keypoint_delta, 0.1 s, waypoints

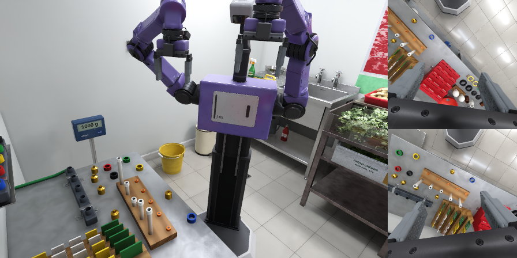R -64 195 780, 0 100 0, 96 0 -28, 94. L 176 123 623, 0 100 0, 96 0 -28, 94. Base. Camera 704, 2 44 90, 100 -4 0

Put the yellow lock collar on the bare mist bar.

R500520500 L500500500 B500500500
